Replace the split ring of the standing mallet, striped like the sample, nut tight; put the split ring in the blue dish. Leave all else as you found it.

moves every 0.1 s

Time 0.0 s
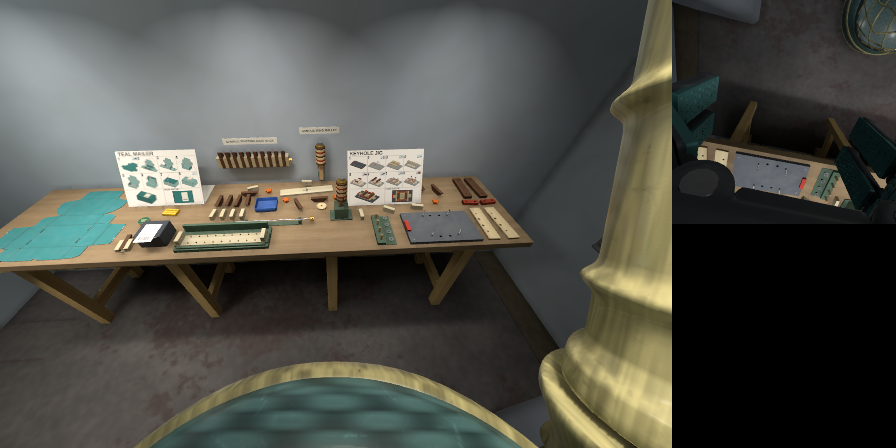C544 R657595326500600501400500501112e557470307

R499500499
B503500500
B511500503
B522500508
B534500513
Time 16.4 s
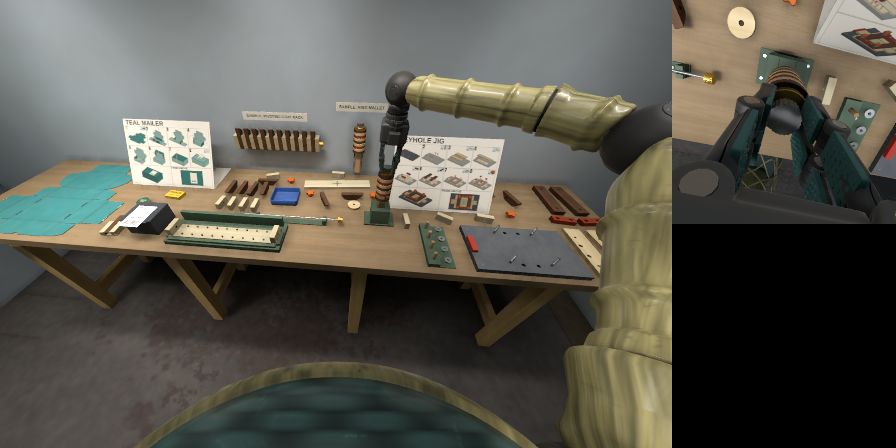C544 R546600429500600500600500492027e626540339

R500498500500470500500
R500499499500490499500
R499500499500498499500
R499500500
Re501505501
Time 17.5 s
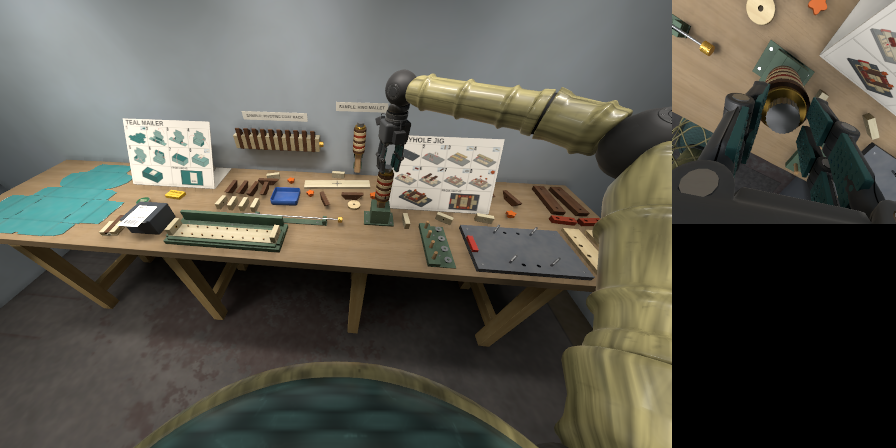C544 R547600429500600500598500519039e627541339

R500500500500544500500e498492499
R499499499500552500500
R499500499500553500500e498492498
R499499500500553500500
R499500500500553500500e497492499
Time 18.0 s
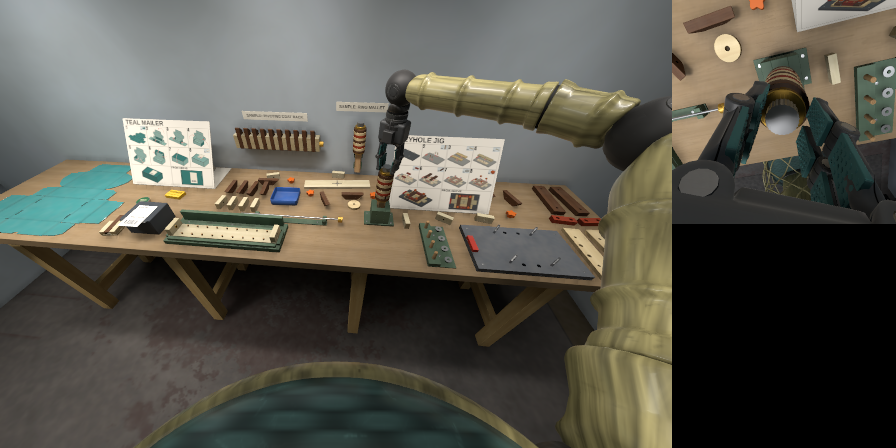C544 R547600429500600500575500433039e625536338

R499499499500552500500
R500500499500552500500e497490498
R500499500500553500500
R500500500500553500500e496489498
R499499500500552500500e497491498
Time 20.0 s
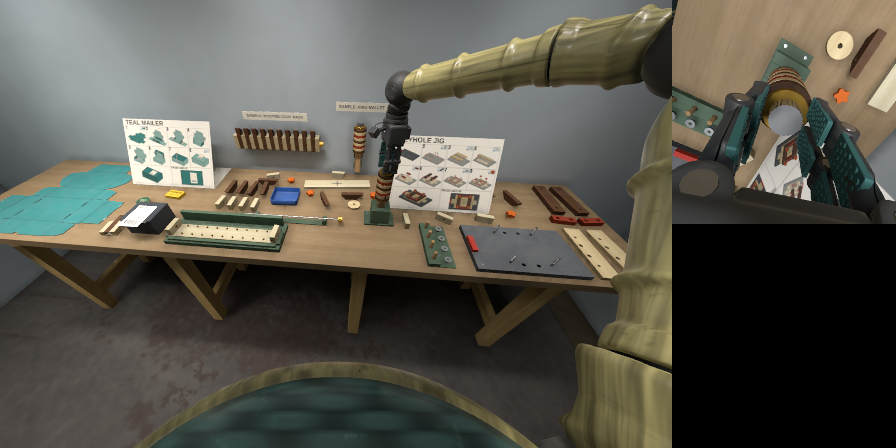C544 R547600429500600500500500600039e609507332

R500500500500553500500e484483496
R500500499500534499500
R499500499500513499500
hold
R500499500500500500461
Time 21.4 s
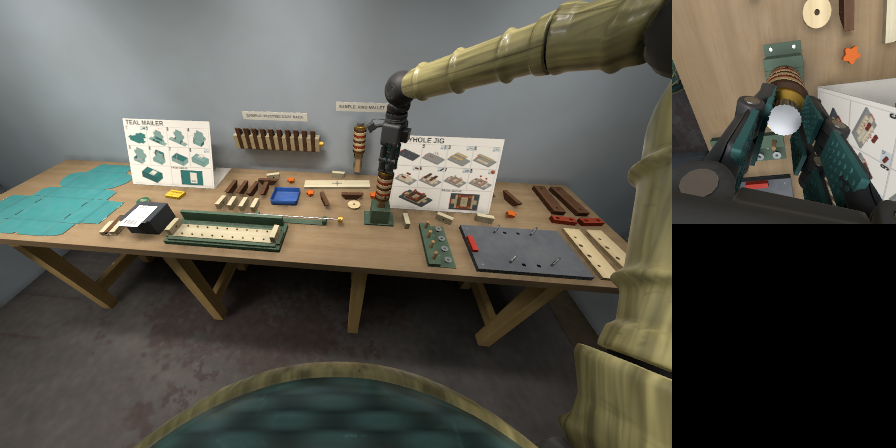C544 R547600429500600500550500587026e604501331

R499499499500476501500e511510502
R499499499500453501500e519518503
R500499499500445501500e520520504
R500499499500445500500e517520505
R499498499500446500500
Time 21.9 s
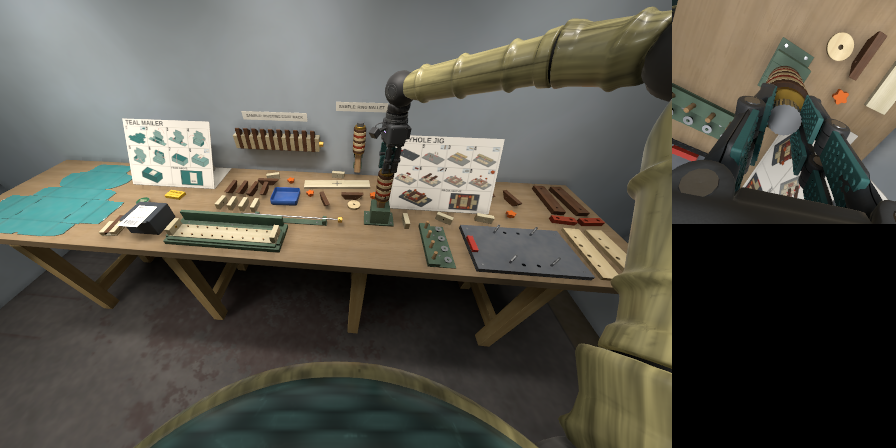C544 R546600428500600500477500597026e611509333

R499498500500447500500e513518504
R499498500499448500500
R500498499500448501500e511517504
R499498499500447501500
R499498499500447500500e510516503
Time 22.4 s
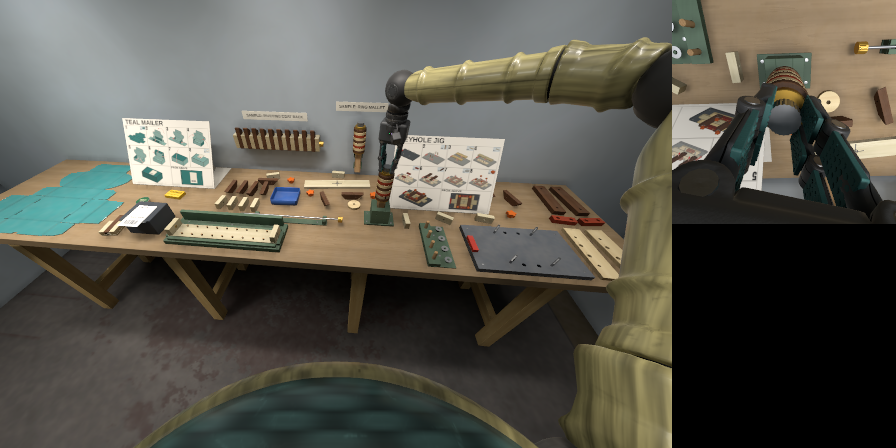C544 R547600428500600500406500533026e617518334

R499498499500448500500
R500498499500447501500e509515503
R499498499500447500500
R499498499500447500500e506514503
R499498499499448500500
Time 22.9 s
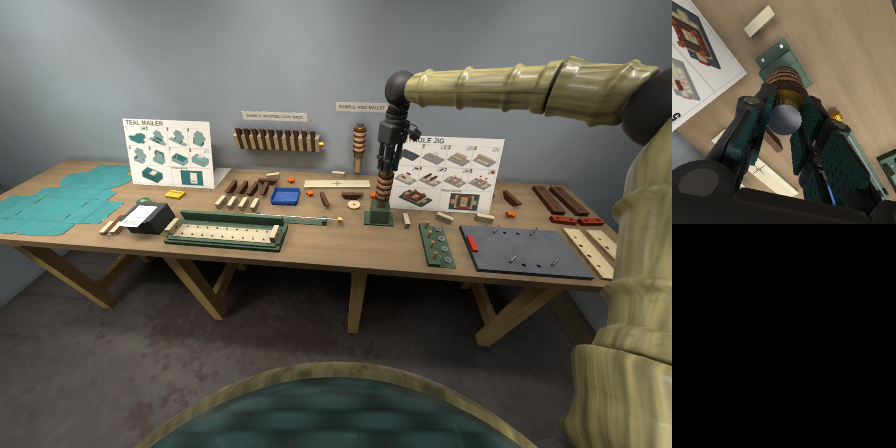C544 R546600429501600501421501438026e622526336

R500498499499448500500e506515503
R500498499499447501500
R500498499499448501500e505512502
R499498499500448500500
R499498499500447500500e504511502
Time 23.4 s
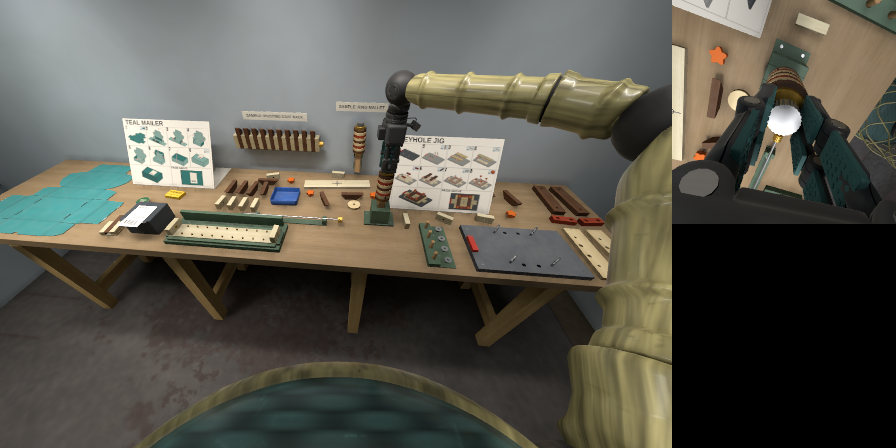C544 R546600428500600500508500400026e624532337

R499498499500447500500
R500498499499448500500e503511502
R500498499499448500500
R499498499500447500500e503511502
R499497499500448500500
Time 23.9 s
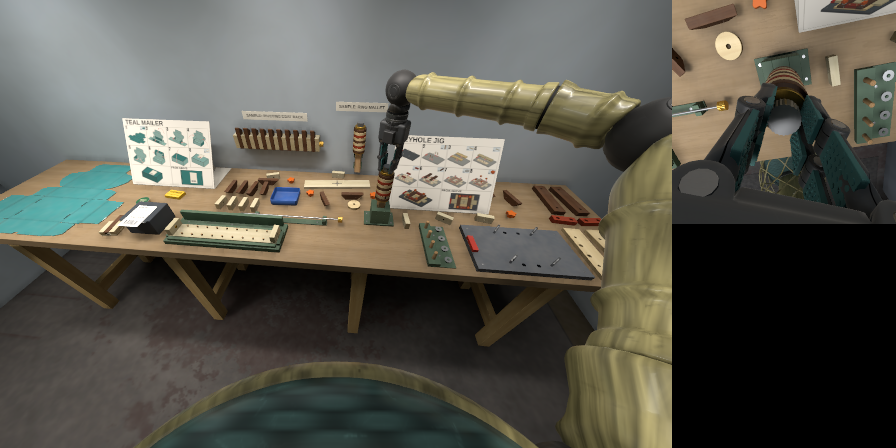C544 R547600428500600500588500453026e626538338

R500497500500448500500e501508502
R500497500500449500513
R499498499500467500500
Re501504501
hold
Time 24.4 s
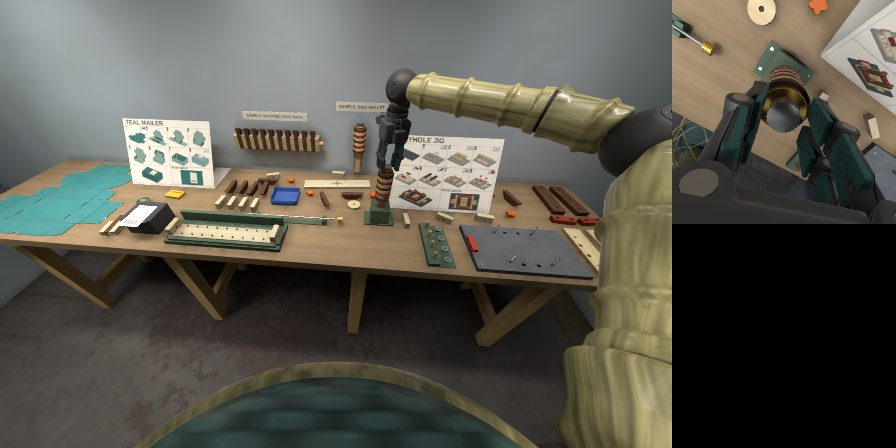C544 R546599429500600500598500519039e627541339

hold
R500500500500500500500
hold
hold
hold
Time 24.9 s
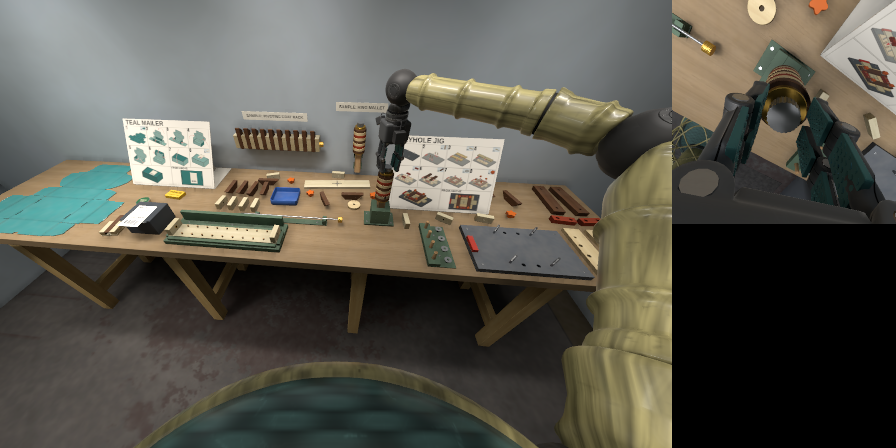C544 R546599428500600500598500519039e627541339

R500500500500522500500
R500499500500544500500e498492499
R499499500500552500500
R499500500499552500500e497492499
R500500500499553500500
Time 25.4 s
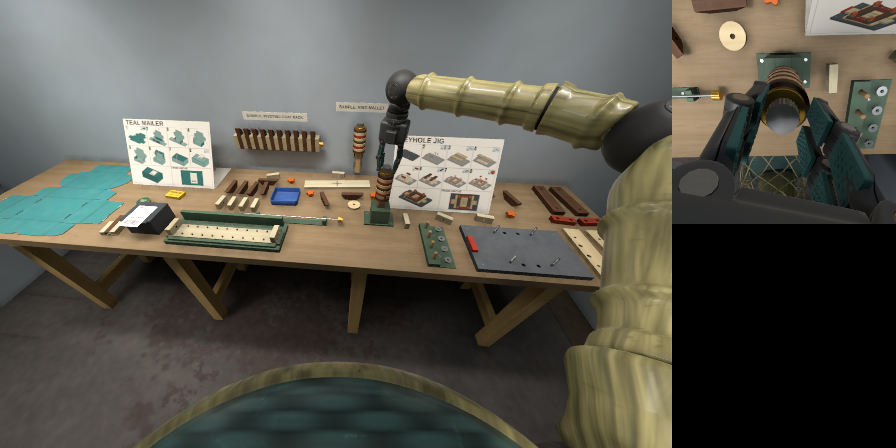C544 R547599429500600500586500449039e626538338

R500500500500552500500e497492499
R499499499500552499500
R499499499500552499500e497491498
R499499500500553500500
R500500500500553500500e497490498
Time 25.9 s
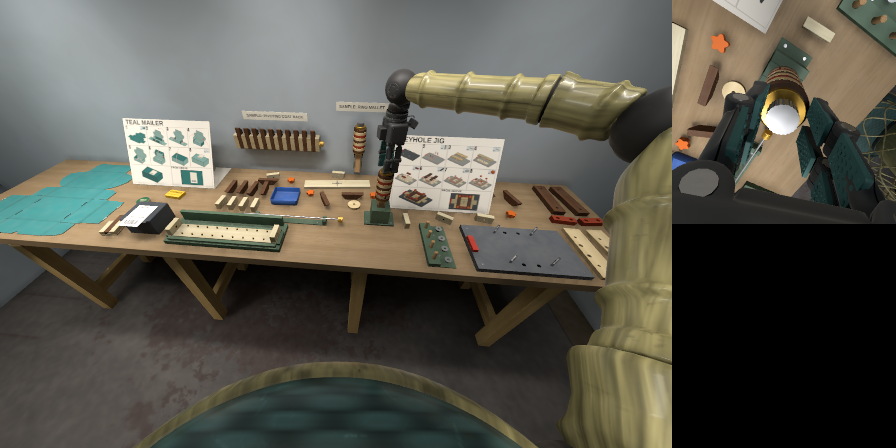C544 R547599429500600500505500400039e624532337

R500499500500552500500
R499500499500552500500e496490498
R499499500500552500500
R500500500500552500500e495489498
R500500500500553500500
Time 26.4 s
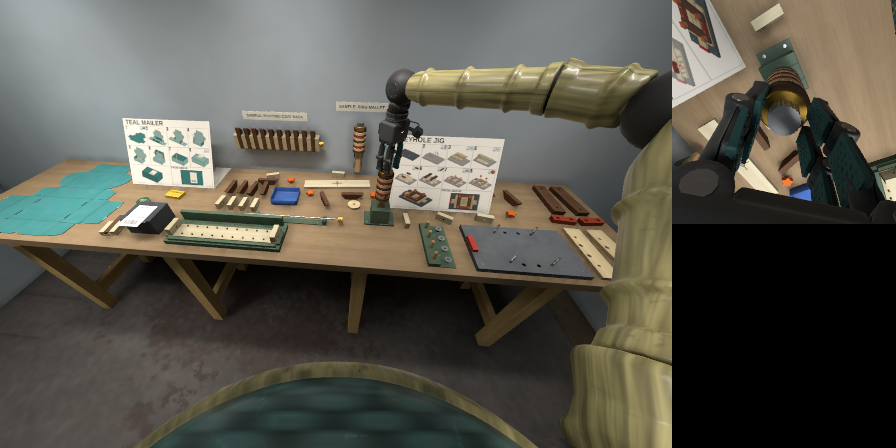C544 R547599429500600500425500433039e622526336

R499500500500553500500e494487498
R499499499500552500500
R500499499500552500500e493487498
R499499500500552500500
R499500500500553500500e491487498
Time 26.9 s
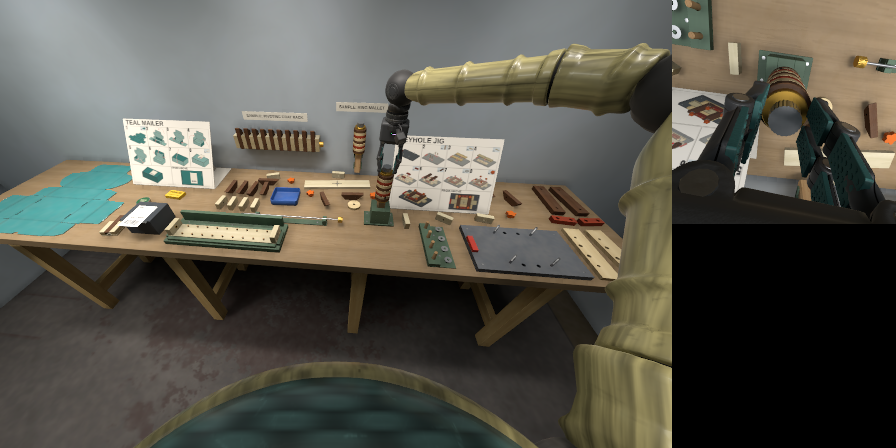C544 R546599429500600500407500536039e617518335

R499499500499553500500
R500500500499552500500e490485497
R500499500500552499500e489485497
R500500500500554499500
R500500499500555500500e486482495
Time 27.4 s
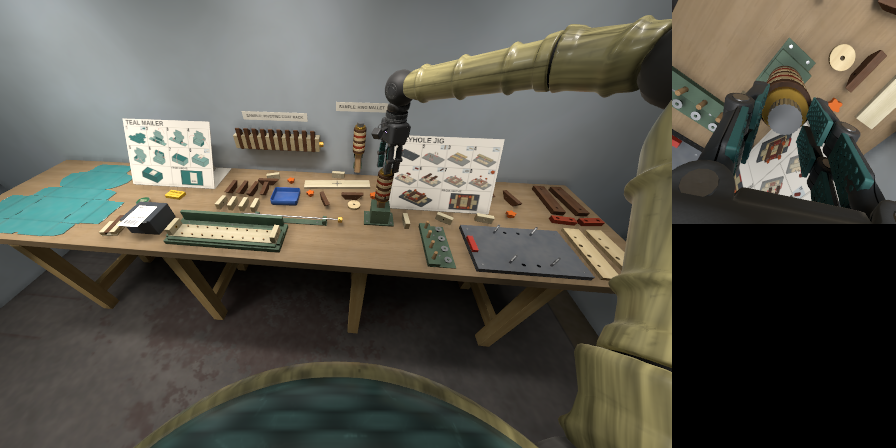C544 R547599429500600500470500595039e611509333

R499499499500555500500e486482495
R500500500500552500500e485483496
R500499501500534500500
R499500500500513500500
hold
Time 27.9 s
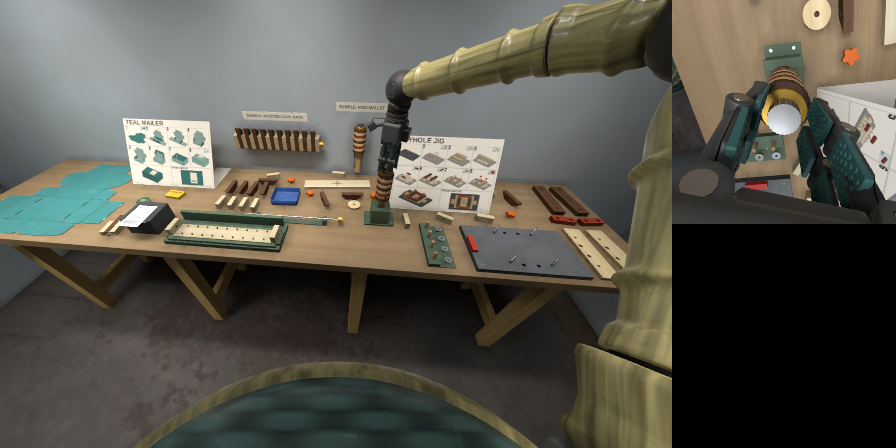C544 R547599429500600500550500587039e605502332

R500500499500500499461
hold
hold
R500499500
hold
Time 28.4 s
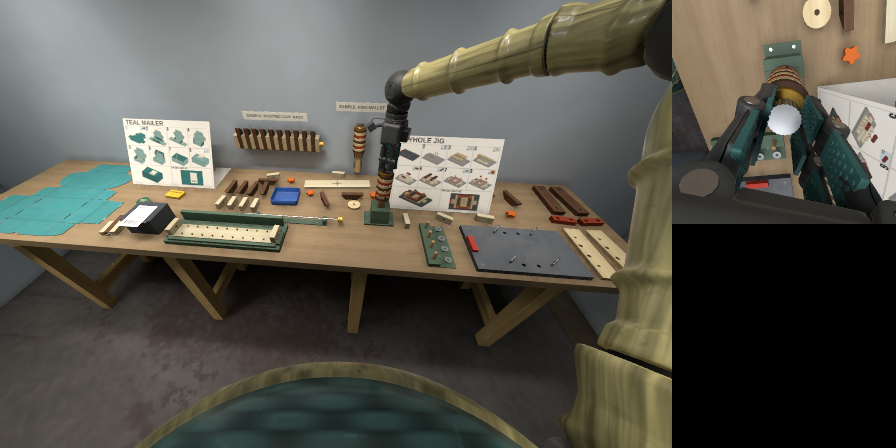C544 R547599429500600500550500587026e605502331

hold
hold
R499499500500476500500e510510502
R499499500500453501500
R500499500500446501500e518519504
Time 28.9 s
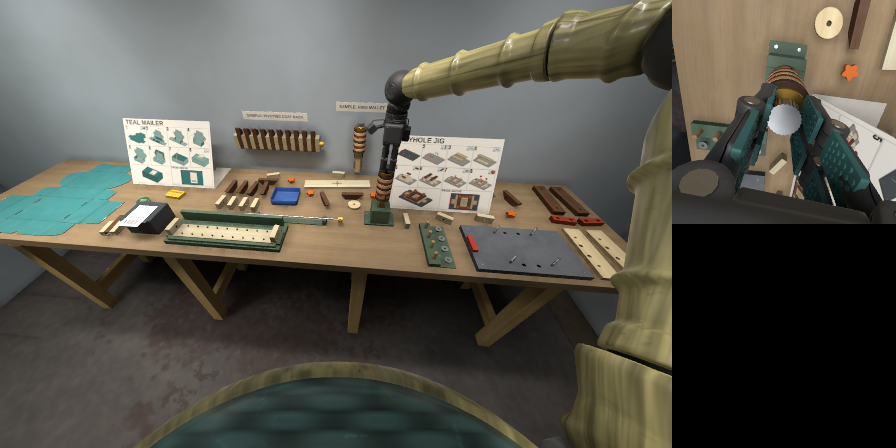C544 R547599429500600500517500598026e608506332

R500499499500446501500
R499499499500446500500e515519504
R499498499500447500500
R499498499500447501500e512517503
R500498499500448501500
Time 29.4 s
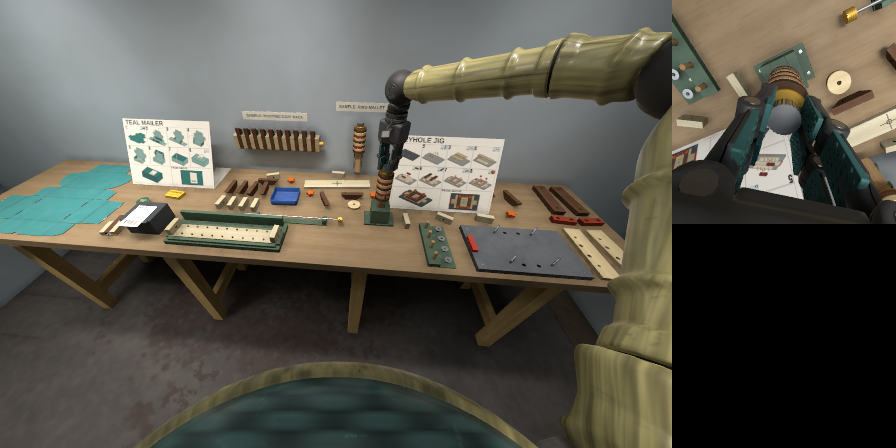C544 R547599429500600500426500567026e616515334

R499498500500447500500e510516503
R499498500500448500500
R500498499500447500500e509516503
R500498499500448501500
R500498499500447501500e507514503
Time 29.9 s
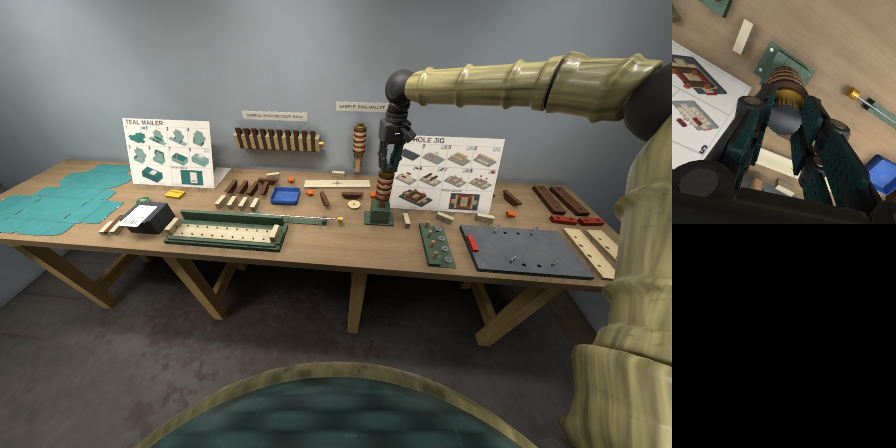C544 R547599429500600500401500484026e620523336

R499498500500447500500
R499498499500447500500e506513503
R499498499500448500500
R500498499500448500500e505512502
R500498499500447500500
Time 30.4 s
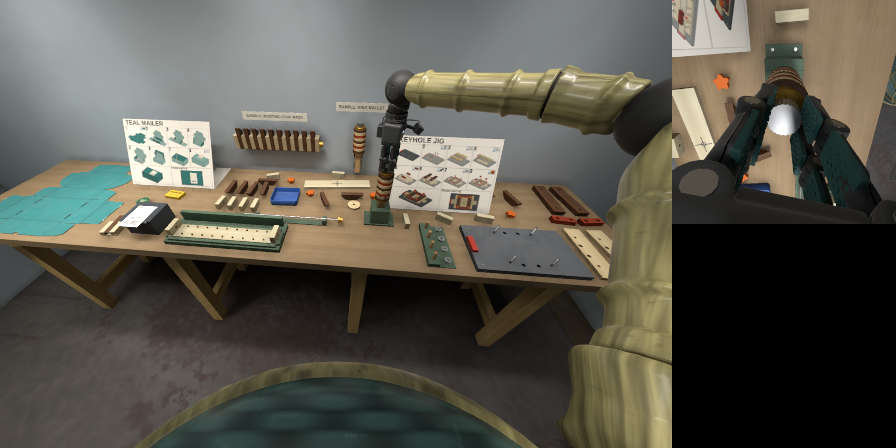C544 R547599429500600500469500405026e623530337

R500498499500448500500e504511502
R499498499500447500500
R499498499500447500500e503512503
R499498499500448500500
R500498500500447500500e502510503
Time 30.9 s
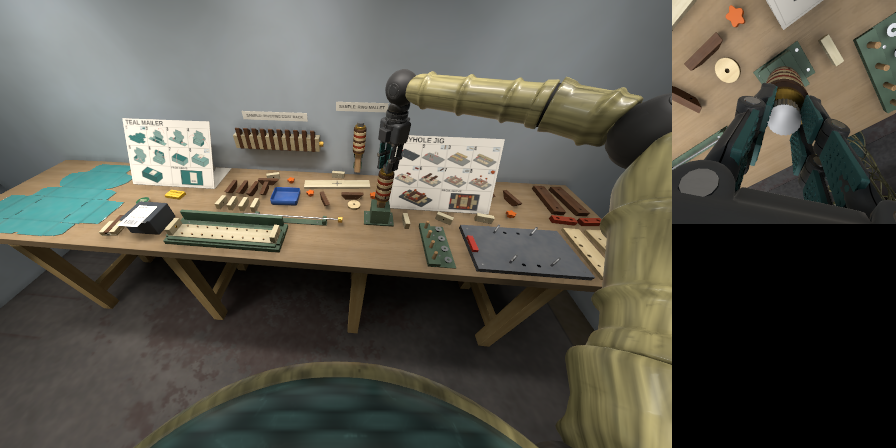C544 R546599429500600501563501422026e625536338

R500498500500447500500
R500498499500448500500e502509502
R499497499500448499500
R500497499500450499513e501508502
R500498499500467499500
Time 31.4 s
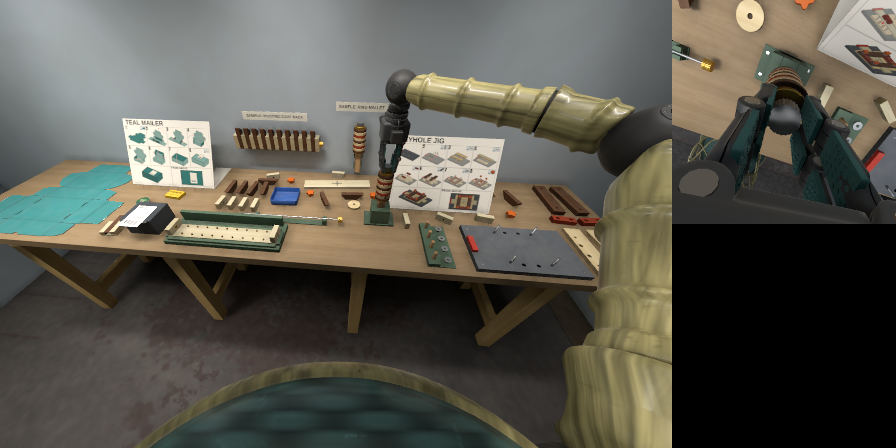C544 R547599429500600500600500509026e627541339

hold
R499499500500498500500
hold
hold
hold
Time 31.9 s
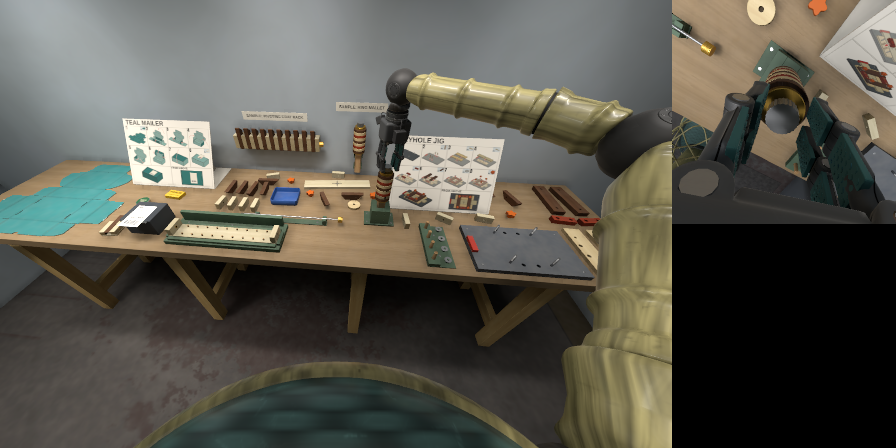C544 R547599429500600500598500519039e627541339

hold
R499500500500522500500
R499500500500544500500e498494499
R500499499500552500500
R500500499499553500500e498493499
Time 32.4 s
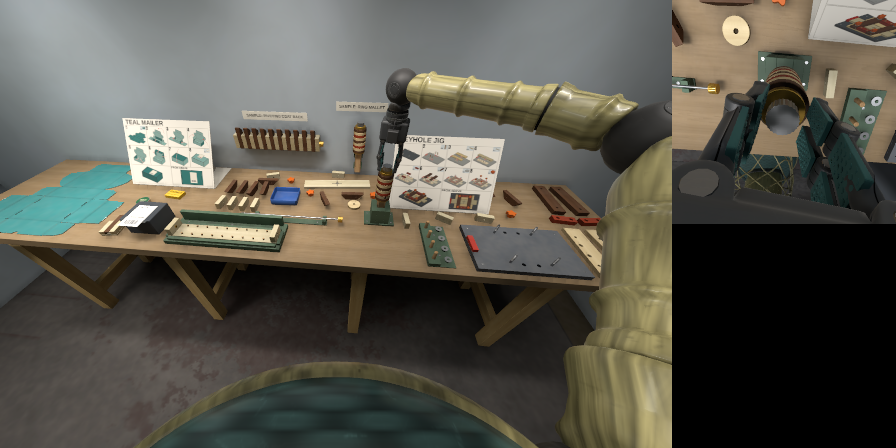C544 R547599429500600500591500458039e626538339

R499499500499553500500
R499500500500552500500e497491499
R499499499500552499500
R500499499500553500500e497490498
R499499500500553500500e498492498
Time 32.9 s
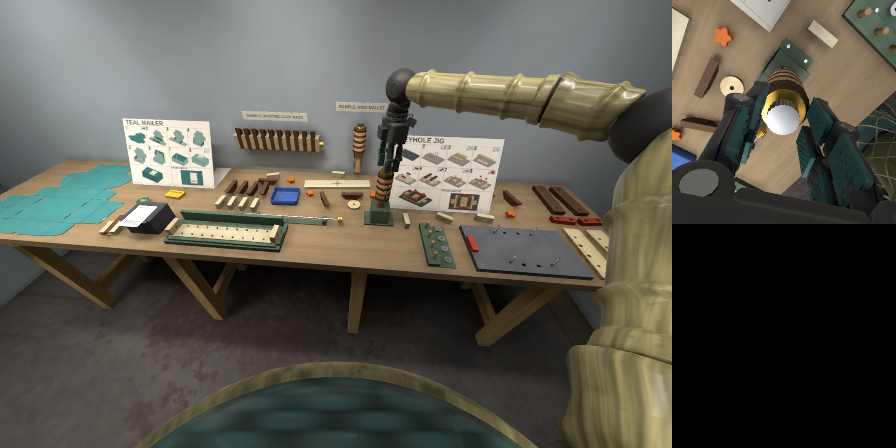C544 R547599429500600500515500401039e625533338

R500501500500553500500
R500500500500553500500e496489498
R499499499500552500500
R499499499500552500500e495490499
R500499500500552500500
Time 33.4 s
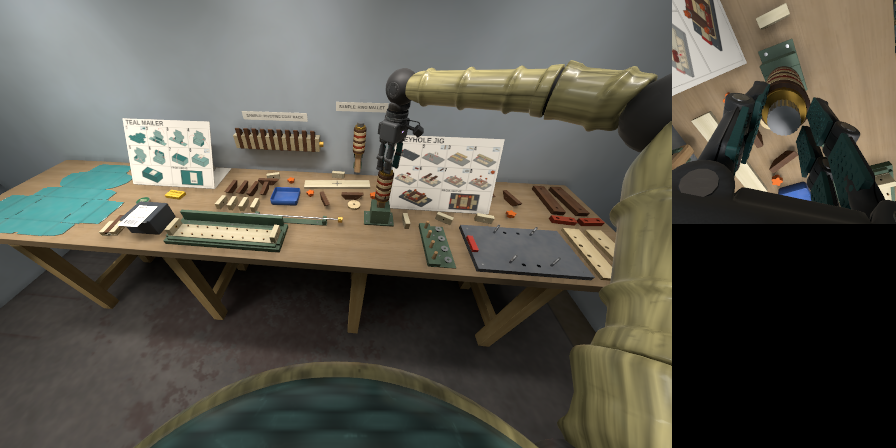C544 R547599429500600500425500434039e622527336

R499500500500553500500e495489498
R499499500500553500500
R500500500499552500500e493487498
R500500500499552500500e493488498
R499500499500553500500
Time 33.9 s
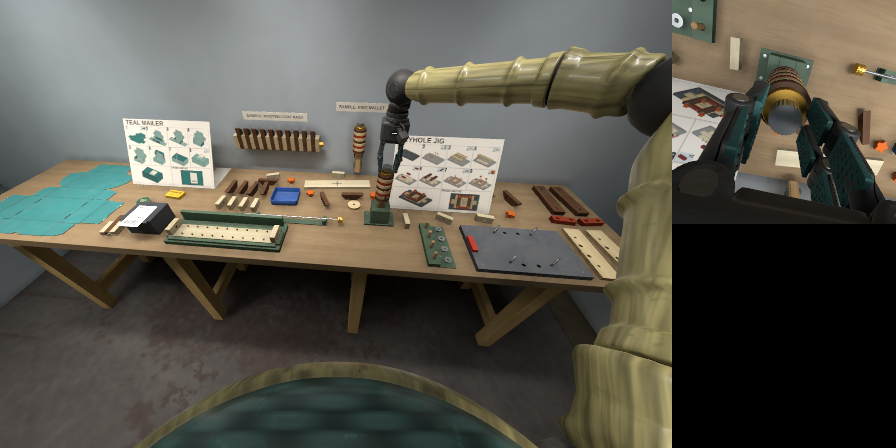C544 R547599429500600500401500517039e619521335

R499500499500552499500e491485497
R499498499500552499500
R500500500500553500500e491486497
R500499500500552500500
R500500500500553500500e488484497
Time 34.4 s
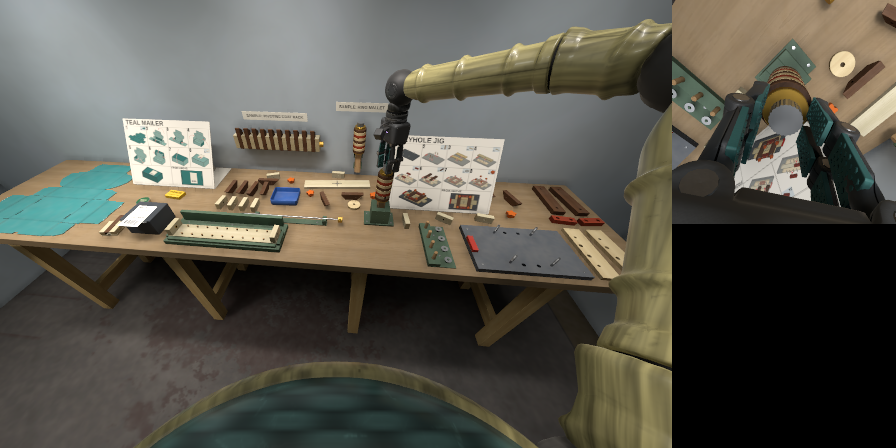C544 R547599429500600500470500595039e613512333

R499499500500555500500
R499500499500555500500e485483496
R500499500500552499500
R500500500500534500500e490490498
R500499500500513500500
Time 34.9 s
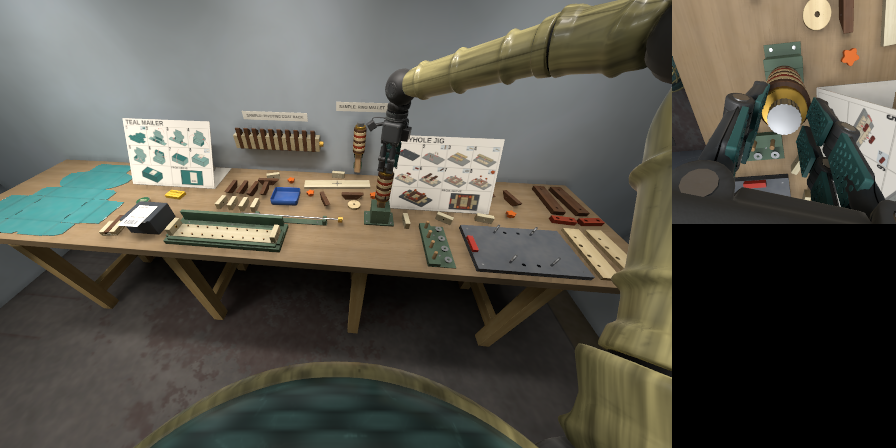C544 R547599429500600500550500587039e606503332

hold
R500500500500499500461
hold
hold
hold
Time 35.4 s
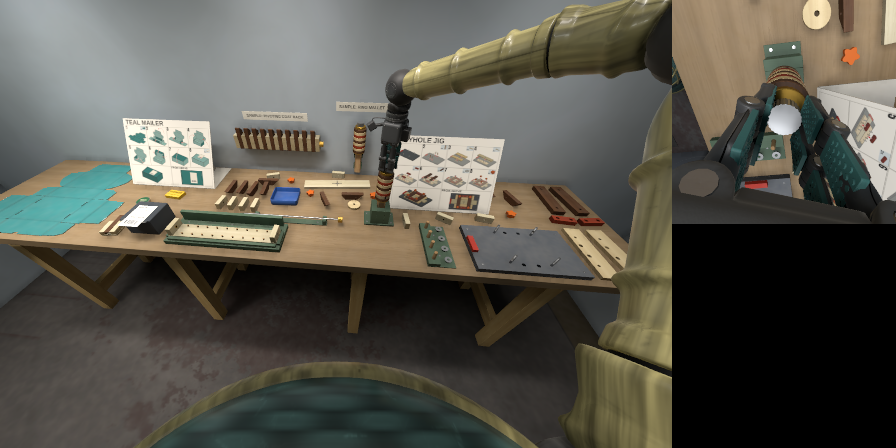C544 R547599429500600500550500587026e606503332

hold
hold
R499499500500477500500e508508502
R499499500500454500500
R500499500500446500500e517518503
R500499500500445500500
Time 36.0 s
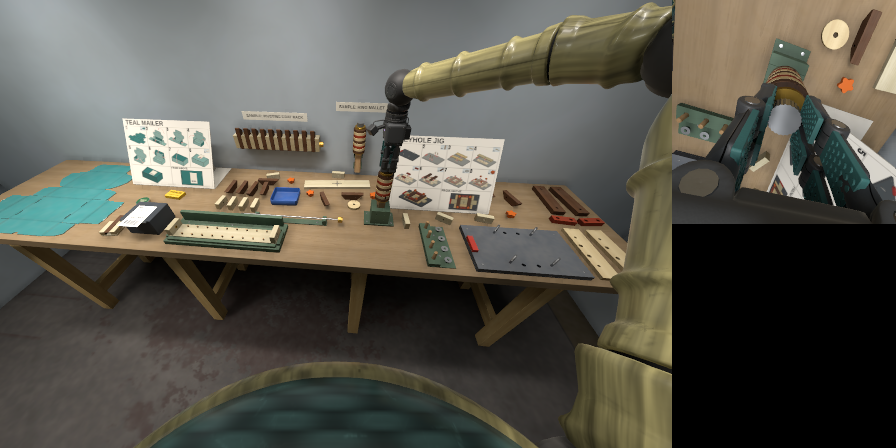C544 R546599429500600500497500600026e610509333

R500499499500446500500e515518503
R499499499500447500500
R500499499500447501500e512517503
R500498499500447501500e512518503
R500498500500448500500
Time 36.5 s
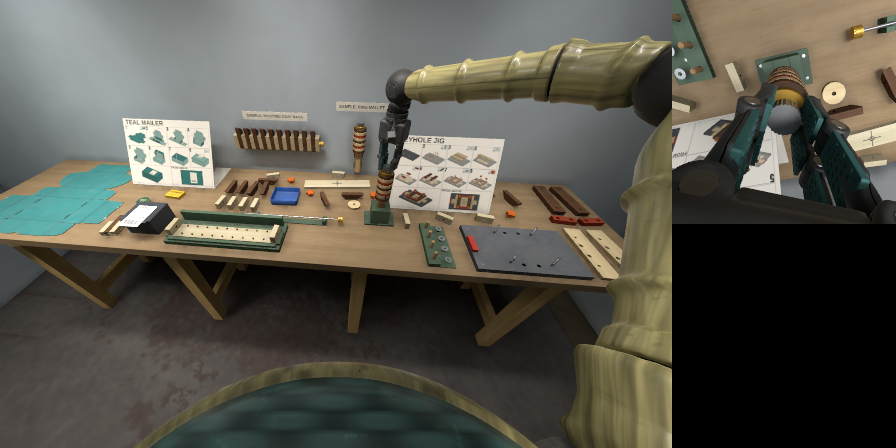C544 R547599429500600500414500551026e617518334

R499498500500448500500e508514503
R499498499500448500500
R499498499500447500500e507514503
R500498499500447500500
R500498500500447501500e507514502
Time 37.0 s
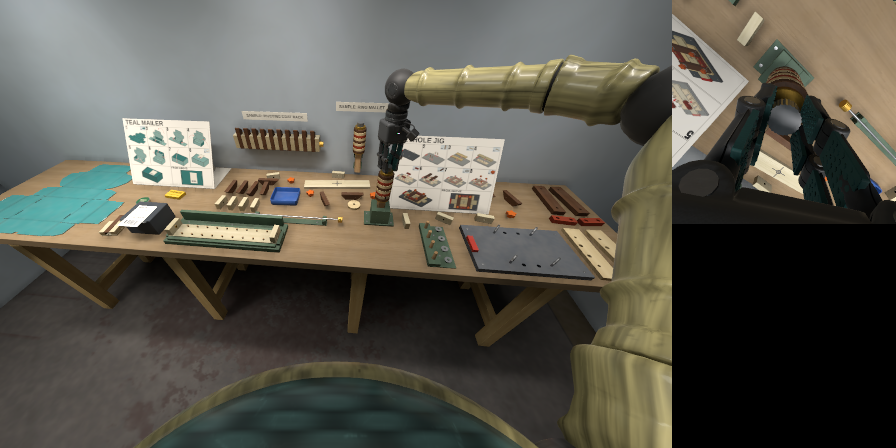C544 R546599429500600500410500456026e621525336

R500498500500448501500
R499498499500448500500e506513502
R499498499500447500500
R499498499500447500500e505512502
R500498499500447501500
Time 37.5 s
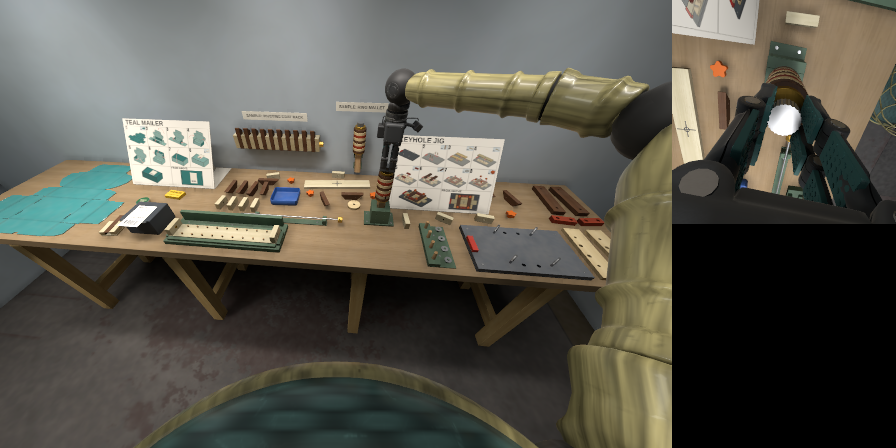C544 R547599429500600500478500402026e624532337

R500498499500447501500e505511501
R500498499500448500500
R499498499500448500500e502511503
R499498500500448500500
R499498500500447500500e502509502
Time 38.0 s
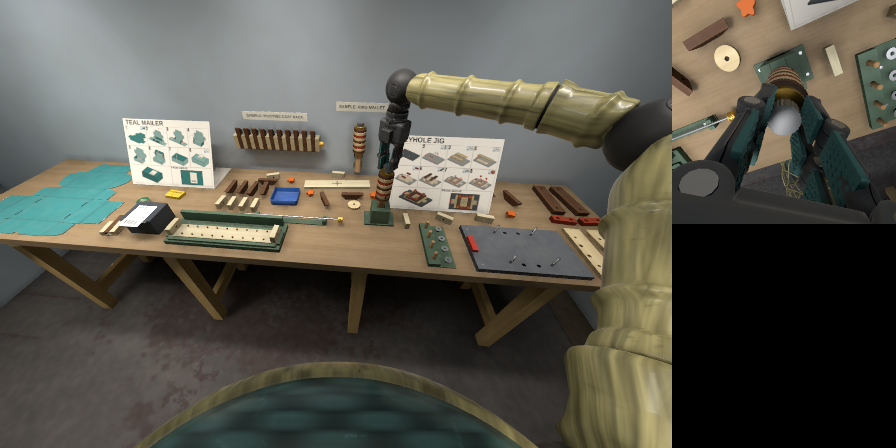C544 R547599429500600500577500436026e626537338

R500498499500448500500
R500498499500448500500e502509502
R500498499500451500513
R500498499500467499500
R499498499500487499500
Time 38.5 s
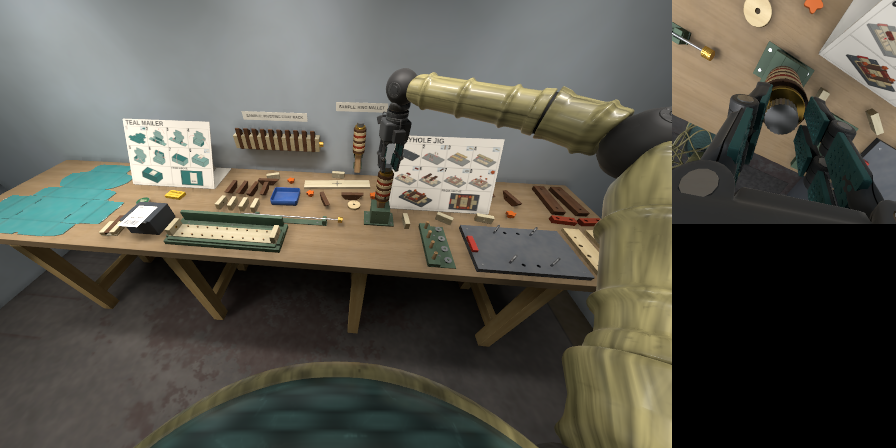C544 R547599429500600500599500514034e627541339

hold
R500500500500500500500
hold
R500500500
hold
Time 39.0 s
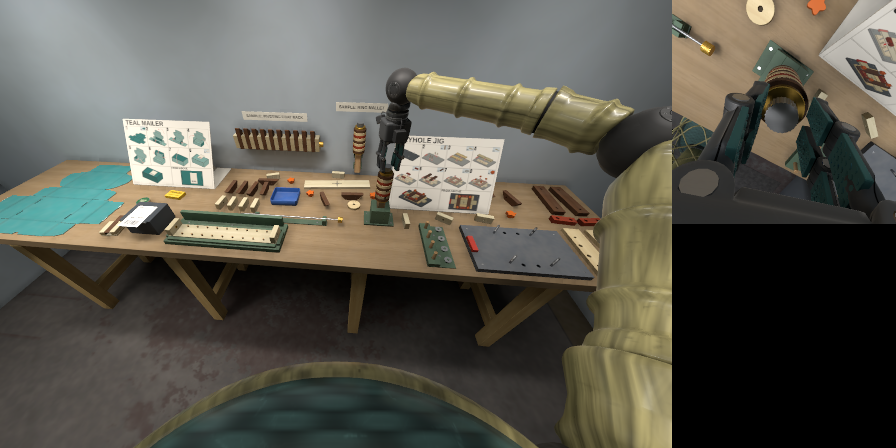C544 R547599429500600500598500519039e626541339

hold
R499500500500521500500e500501500
R500500499500542500500
R500499499500550500500e498493499
R499499500500552500500
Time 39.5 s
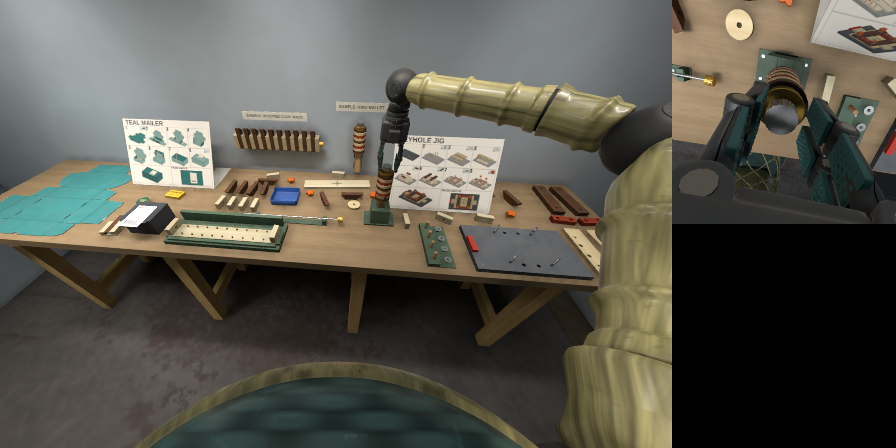C544 R547599429500600500598500479039e626539339

R499500500500553500500e498491498
R499499500500552500500
R499500499500552500500e497492499
R499499499500553500500
R500499500500553500500e497490498
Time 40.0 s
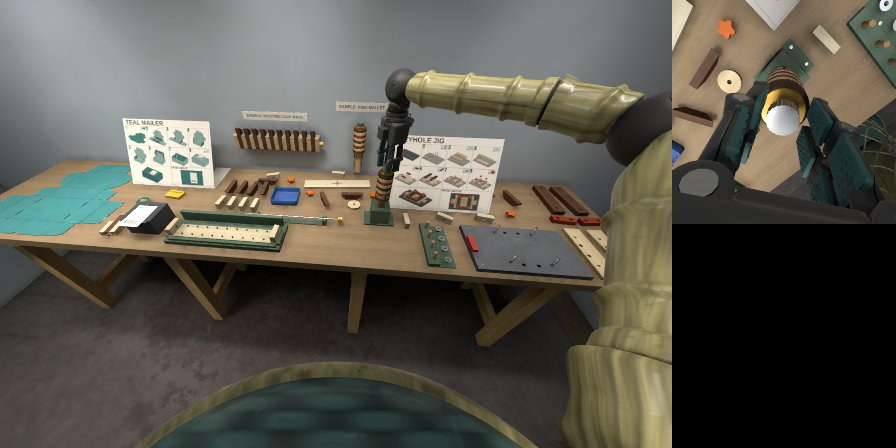C544 R547599429500600500526500403039e624534338

R500499500500552500500
R500500500500553500500e497491498
R499499500500552500500
R499500499500552500500e496490498
R499499500500552500500
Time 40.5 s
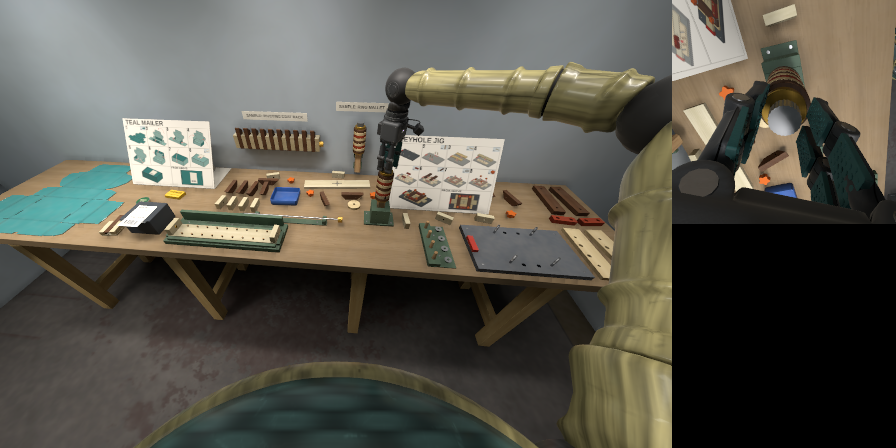C544 R547598429500600500434500425039e622528337

R500500499500553500500e495489498
R500500500500553500500
R499500500500552500500e494488498
R499499500500552500500
R500499499500553500500e493486497
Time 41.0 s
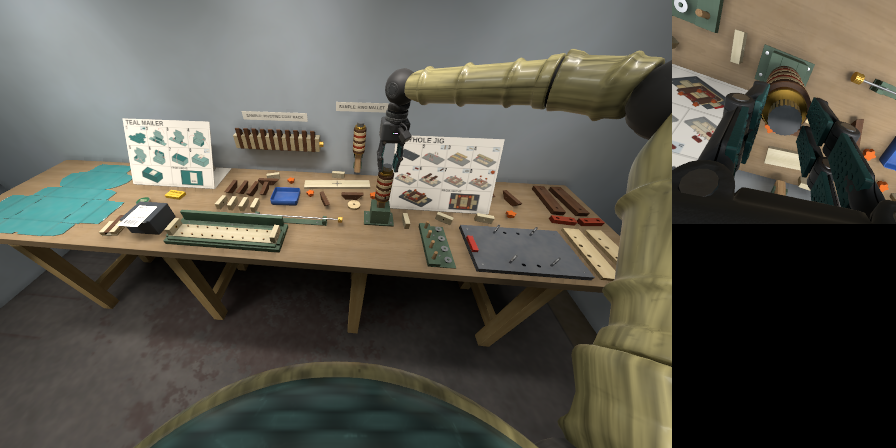C544 R547599429500600500401500515039e619521335

R500499499500553500500
R499500500500552500500e491486497
R499500500500552500500
R499500500500552500500e490485497
R500499499500553500500e490485497
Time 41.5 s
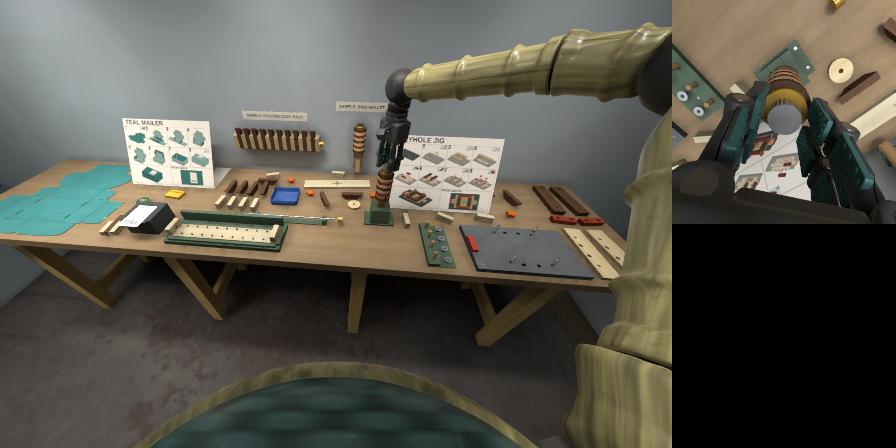C544 R546599429500600500458500591039e614512334

R500499500500555500500e488484496
R500500499499555500500
R499500500500554500500e484482496
R499499500500537499500
R500499499500514500500
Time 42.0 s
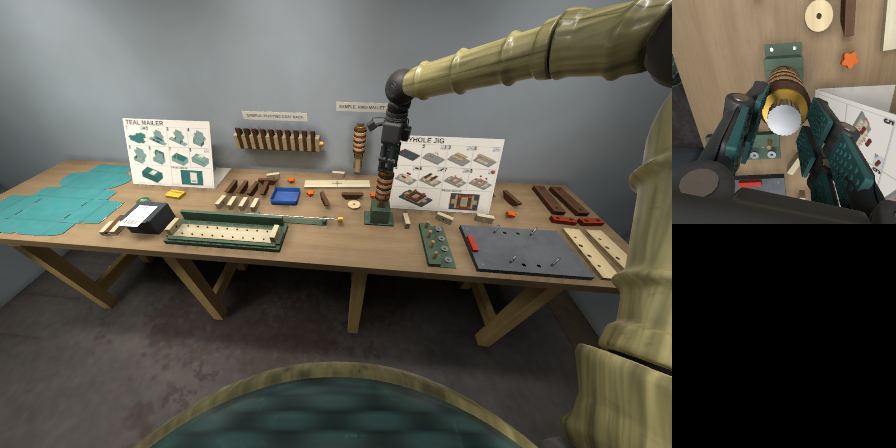C544 R547598429500600500548500588039e607504332

hold
R500500500500499500461
hold
hold
hold
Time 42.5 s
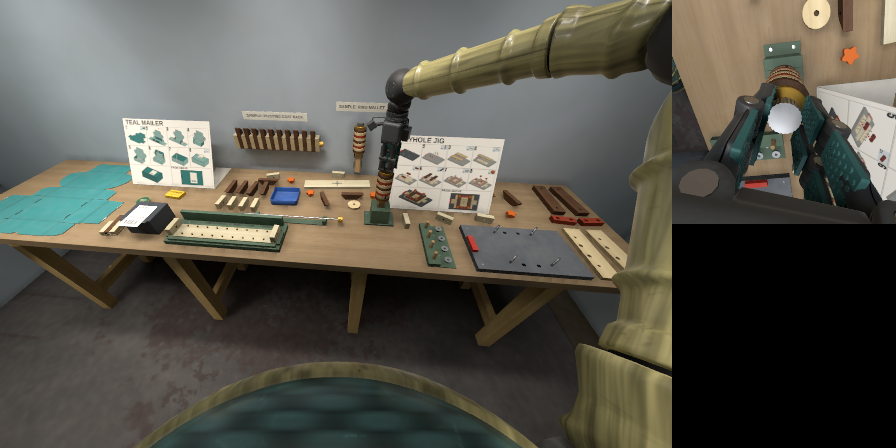C544 R547598429500600500550500587027e606503332

hold
hold
R499500500500478500500e508509502
R499499500500455500500
R500499500500447501500e517519504
